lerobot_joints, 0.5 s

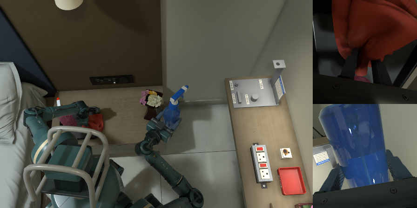R joints 48 18 -67 124 -19 -92 63, 498 -18 843, 98 7 -20, -7 100 0, 70. L joints 7 60 -48 75 61 -53 145, 289 480 381, -7 5 -100, -74 -67 1, 26. Torso joints 181. Base. Camera 57 -359 2110, 31 31 -90, 65 -76 -3
{"right_j1.pos": 48.0, "right_j2.pos": 17.8, "right_j3.pos": -66.6, "right_j4.pos": 124.2, "right_j5.pos": -19.4, "right_j6.pos": -91.8, "right_j7.pos": 63.2, "right_grip.pos": 63, "left_j1.pos": 7.3, "left_j2.pos": 60.5, "left_j3.pos": -48.1, "left_j4.pos": 75.5, "left_j5.pos": 60.7, "left_j6.pos": -52.9, "left_j7.pos": 144.8, "left_grip.pos": 24, "t1.pos": 181.0, "forward.pos": 0.0, "left.pos": 0.0, "turn_left.pos": 0.0}

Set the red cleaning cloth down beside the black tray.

{"right_j1.pos": 48.0, "right_j2.pos": 17.8, "right_j3.pos": -66.6, "right_j4.pos": 124.3, "right_j5.pos": -19.4, "right_j6.pos": -91.8, "right_j7.pos": 63.2, "right_grip.pos": 58, "left_j1.pos": 6.2, "left_j2.pos": 65.2, "left_j3.pos": -46.9, "left_j4.pos": 82.7, "left_j5.pos": 61.0, "left_j6.pos": -55.2, "left_j7.pos": 148.0, "left_grip.pos": 81, "t1.pos": 181.2, "forward.pos": 0.0, "left.pos": 0.0, "turn_left.pos": 0.0}
